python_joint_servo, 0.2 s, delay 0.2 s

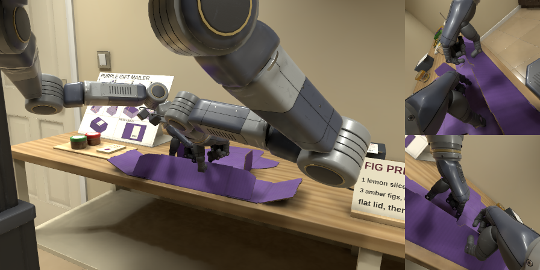R joints 35 49 -104 111 -3 -84 81, 453 -41 50, 24 1 -97, 97 1 24, 11, tips 17 28 108, 18 65 107, 6 43 74, -10 40 66, -22 39 59. L joints 34 59 -84 73 90 -63 -59, 493 53 15, 1 -1 -100, -2 100 -1, 62, tips 14 6 124, 14 -97 126, 6 -45 63, -10 -43 56, -22 -42 51. Torso joints 636. Base. Camera -258 -387 329, 86 45 -23, 46 -89 2
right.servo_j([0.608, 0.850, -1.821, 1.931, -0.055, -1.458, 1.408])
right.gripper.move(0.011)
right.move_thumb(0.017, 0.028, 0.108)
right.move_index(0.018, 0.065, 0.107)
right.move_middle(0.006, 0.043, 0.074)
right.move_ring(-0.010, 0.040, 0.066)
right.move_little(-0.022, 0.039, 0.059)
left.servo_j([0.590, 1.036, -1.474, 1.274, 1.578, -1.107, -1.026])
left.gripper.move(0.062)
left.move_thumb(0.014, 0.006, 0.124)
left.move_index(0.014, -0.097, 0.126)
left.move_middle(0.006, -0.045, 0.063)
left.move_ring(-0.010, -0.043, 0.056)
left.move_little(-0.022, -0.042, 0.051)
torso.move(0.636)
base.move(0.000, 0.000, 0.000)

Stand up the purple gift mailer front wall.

right.servo_j([0.589, 0.845, -1.781, 2.070, 0.040, -1.626, 1.378])
right.gripper.move(0.005)
right.move_thumb(0.018, 0.033, 0.105)
right.move_index(0.018, 0.062, 0.106)
right.move_middle(0.006, 0.043, 0.073)
right.move_ring(-0.010, 0.040, 0.064)
right.move_little(-0.021, 0.039, 0.058)
left.servo_j([0.583, 1.019, -1.484, 1.246, 1.575, -1.102, -1.051])
left.gripper.move(0.047)
left.move_thumb(0.015, -0.008, 0.126)
left.move_index(0.016, -0.085, 0.128)
left.move_middle(0.006, -0.044, 0.063)
left.move_little(-0.021, -0.041, 0.051)
torso.move(0.633)
